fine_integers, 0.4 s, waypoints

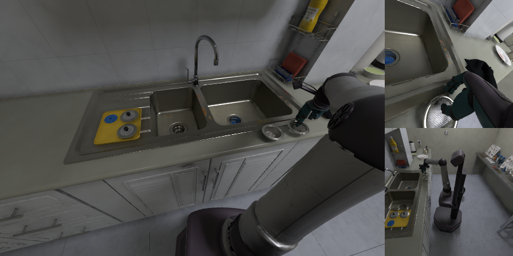R 488 -307 874, -14 10 -98, 80 -58 -18, 31, tips 15 24 124, 24 69 126, 6 70 125, -10 40 66, -21 39 59. Base. Head 2 48. Camera 20 155 1334, 67 2 -74, 4 -100 0
48793,-30711,87397,-26573,-13524,1199,3061,1462,2404,12428,2409,6946,12577,614,6985,12526,-988,4021,6589,-2126,3912,5943,0,0,0,357,8388

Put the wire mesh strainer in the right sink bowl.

48779,-30741,87385,-26575,-13520,1193,1354,1577,3407,12431,2143,6049,12363,368,6287,12531,-992,4023,6604,-2111,3916,5933,-1,2,0,352,8388
